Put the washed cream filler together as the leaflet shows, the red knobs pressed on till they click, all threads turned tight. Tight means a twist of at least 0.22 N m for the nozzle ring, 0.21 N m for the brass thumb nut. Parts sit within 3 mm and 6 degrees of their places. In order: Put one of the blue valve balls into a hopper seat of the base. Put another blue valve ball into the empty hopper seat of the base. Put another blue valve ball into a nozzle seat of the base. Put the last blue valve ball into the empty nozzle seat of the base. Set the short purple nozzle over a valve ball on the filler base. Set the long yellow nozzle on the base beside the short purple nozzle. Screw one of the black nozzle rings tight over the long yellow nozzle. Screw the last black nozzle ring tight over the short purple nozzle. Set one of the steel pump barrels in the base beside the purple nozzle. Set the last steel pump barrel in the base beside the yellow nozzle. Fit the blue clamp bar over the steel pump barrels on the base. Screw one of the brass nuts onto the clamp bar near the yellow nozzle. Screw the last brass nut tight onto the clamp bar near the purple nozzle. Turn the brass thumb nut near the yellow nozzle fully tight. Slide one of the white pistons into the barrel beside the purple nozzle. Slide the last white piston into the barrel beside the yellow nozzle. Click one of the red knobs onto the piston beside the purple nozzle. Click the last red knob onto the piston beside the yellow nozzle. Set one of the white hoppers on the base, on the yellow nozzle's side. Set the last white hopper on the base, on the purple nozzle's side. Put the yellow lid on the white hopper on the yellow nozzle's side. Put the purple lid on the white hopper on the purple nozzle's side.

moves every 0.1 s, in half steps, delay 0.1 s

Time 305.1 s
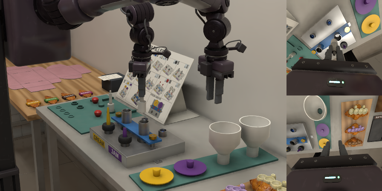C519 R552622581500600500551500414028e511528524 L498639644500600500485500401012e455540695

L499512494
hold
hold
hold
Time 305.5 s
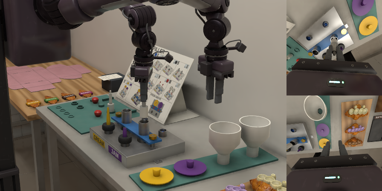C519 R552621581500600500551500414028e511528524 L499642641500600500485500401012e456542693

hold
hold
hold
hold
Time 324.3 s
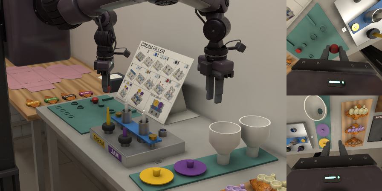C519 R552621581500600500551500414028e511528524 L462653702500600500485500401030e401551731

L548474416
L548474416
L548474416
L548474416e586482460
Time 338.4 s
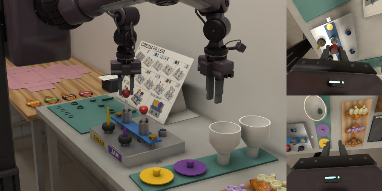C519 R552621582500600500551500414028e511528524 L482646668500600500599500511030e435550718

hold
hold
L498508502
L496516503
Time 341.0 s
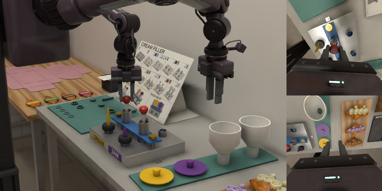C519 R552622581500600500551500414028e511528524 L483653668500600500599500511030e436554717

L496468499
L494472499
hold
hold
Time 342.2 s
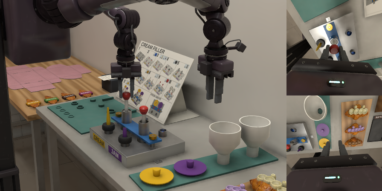C519 R552621581500600500551500414028e511527524 L482649668500600500599500511030e435551717

L495516503500500500514
hold
L494500501
hold
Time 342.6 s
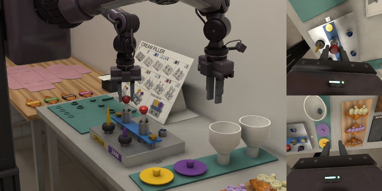C519 R552621581500600500551500414028e511528524 L482653669501600500599499511040e435553717

hold
hold
R503504505 L498490502
R512512516 L496476503
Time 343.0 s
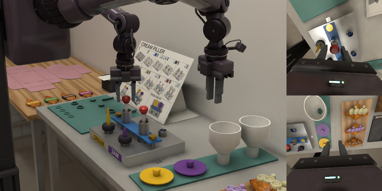C519 R552622581500600500551500414028e511528524 L482653669500600500599500511044e435553717

R523520530e524512544 L488462513
R535532542e531524559 L478452529
R546540552 L465452548
R553546558e534532587 L452466565e434472536
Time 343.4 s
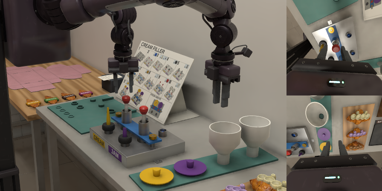C519 R559628589500600500551500414028e515530532 L479644673501600500599499511044e431549720

R553554558e531546590 L442484575
R548564551 L439498578
R537566541 L440506576500500502522
R526564527 L440510576
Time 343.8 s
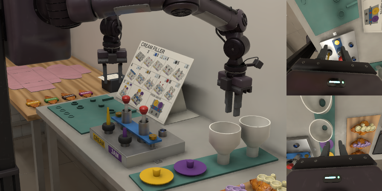C519 R571641601499600500551500414028e522539551 L467641690500600500599500511044e413545729

R515554513 L441510578
R505538503 L440510576
R500520500 L442512573
R498508498 L442516573
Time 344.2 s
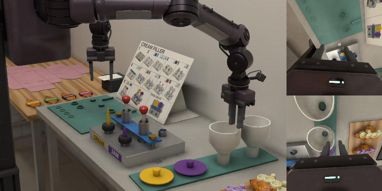C519 R574652604500600500551500414028e523547560 L454643707500600500599500511066e393546732

L449522568
L460530555
L473534536
L485530517e500502502
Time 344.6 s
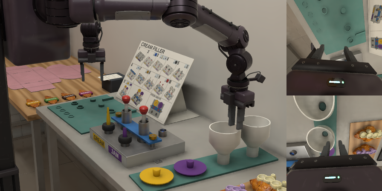C519 R574653604500600500551500414028e523548561 L444649721500600500599500511066e379548731

L495520505e509500502
Le511502502
hold
hold
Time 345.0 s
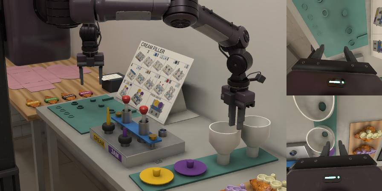C519 R574653604500600500551500414028e523548561 L443653723500600500599500511066e378549731

hold
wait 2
L501500496
hold
L499498496
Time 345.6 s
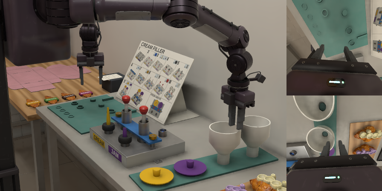C519 R574653604500600500551500414028e523548561 L443653723500600500599500511066e379549731

hold
hold
R498512498
R500528498
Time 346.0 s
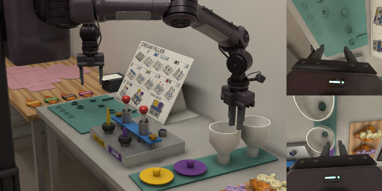C519 R574653604500600500551500414028e523548561 L444653722500600500599500511066e379549731

R498538498
R498538500
R498532498
R498524498
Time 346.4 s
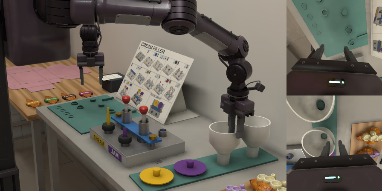C519 R574661605500600500551500414028e522553564 L444653722500600500599500511066e379549731

R497512496
hold
hold
R498498498500500500472
hold
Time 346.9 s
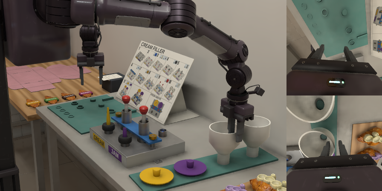C519 R574664605500600500551500414028e522556565 L443653722500600500599500511066e379549731

hold
hold
R497498496
hold
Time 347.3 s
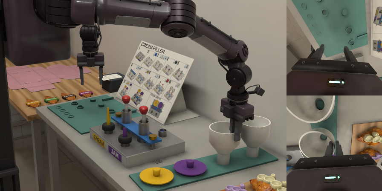C519 R574664605500600500551500414004e522556565 L444653722500600500599500511066e379549731

R497496496
R497480496
R496462499
R489444508
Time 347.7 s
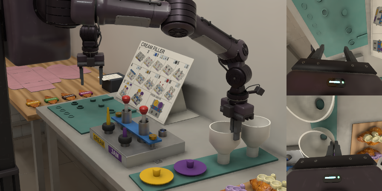C519 R574662605500600500551500414003e522555564 L444653722500600500599500511066e379549731

R475434519500498500500
R455440540500496500500
R437456560500492502500
R431472570500490502500
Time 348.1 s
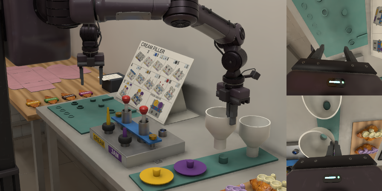C519 R569650610501600500553500415003e523547560 L444653722500600500599500511066e379549731

R427482572500488500500
R425488573500486500500
R427488572502486500500e495494546 Le507500503
R427488570502486502500e494496548
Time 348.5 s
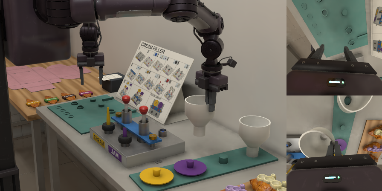C519 R554646626501600499560499420003e522545566 L444653723500600500599500511066e379549731

R427486570500484502500e493496555
R426488568500484502500e488496560
R427488570502484500500
R429488570502484500500
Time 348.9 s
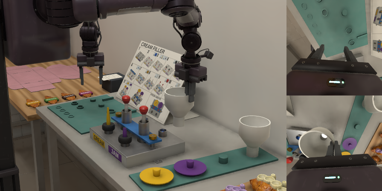C519 R538643643500600500569500428003e521544577 L443653722500600500599500511066e379548731

R429486570500486502500
R429488570500488502500
R428490568502488500500
R435498561502490500500e464504565
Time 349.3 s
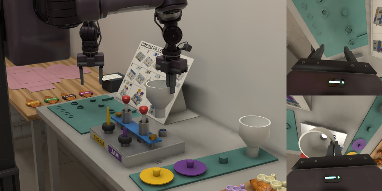C519 R522641659500600500577500436003e516544590 L443653723500600500599500511066e379549731

R447508550500494500500 Le507496503
R468516531
R484522512
R496516501
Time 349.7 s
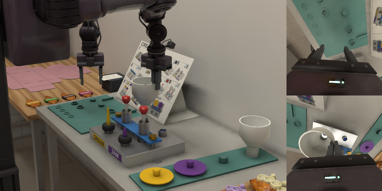C519 R510643671500600499580499440003e510546602 L443653723500600500599500511066e379548731

R499504496
hold
hold
hold
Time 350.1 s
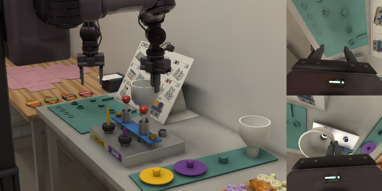C519 R510645672500600500580500440003e509547603 L444653722500600500599500511066e379548731

hold
R499496496
hold
hold
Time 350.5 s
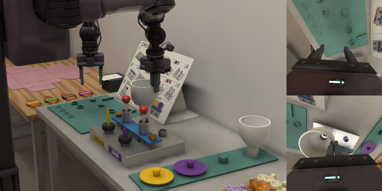C519 R510645672500600500580500440003e509547603 L443653723500600500599500511066e379548731

hold
hold
R499508494502500502500
R499518494
R499522494
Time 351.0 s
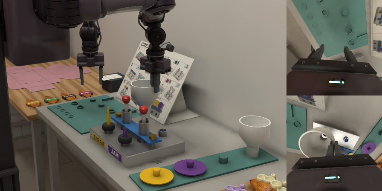C519 R510646671500600500580500440003e509548602 L443653723500600500599500511066e379548731

R497520496
R497520496
R497520496
R497520496
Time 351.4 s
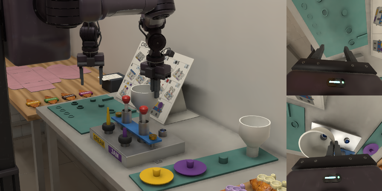C519 R510651671500600501580501440003e509551603 L444653722500600500599500511066e379548731

R497516496
R499508496
hold
hold
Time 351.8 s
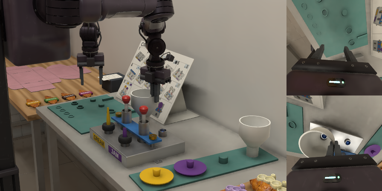C519 R510655671500600501580500440003e509553603 L443653723500600500599500511066e379548731

R497498496502500500519
hold
hold
hold
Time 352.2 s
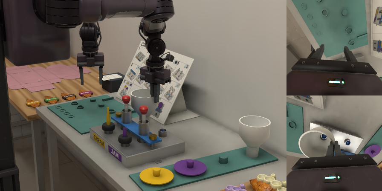C519 R510655671500600501580501440003e509553603 L443653722500600500599500511066e379548731

hold
hold
R499496496
R499482496
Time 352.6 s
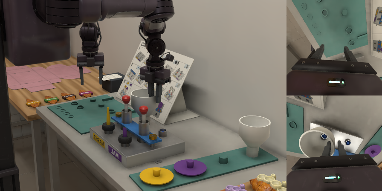C519 R510655671500600501580501440022e509553603 L443653723500600500599500511066e379548731

R503462495
R514446491
R527440482502498500506
R555454470505498497500e519464465
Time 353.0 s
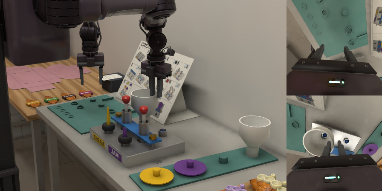C519 R511647671500600501580501440022e510549601 L443653723500600500599500511066e379548731

R581474459507498494500e525478454
R593492454511496492500e529490443
R595502454514494489500
R596506453516494488500
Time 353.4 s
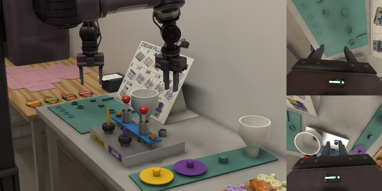C519 R527641663504600507581501442028e516543589 L443653722500600500599500511066e379548731

R595506454516494488500
R595504456518494488500
R595504456518494488500e512504440
R595504454518494488500e507508447
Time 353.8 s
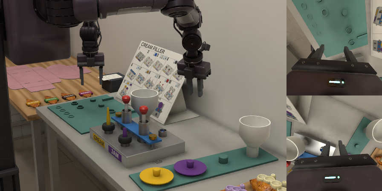C519 R549642654512597520584501446028e521544574 L444653722500600500599500511066e379548731

R595502456516496488500e507514456
R597504455514496491500e504514471
R593510456514496491500e502518481
R577520459511496494500
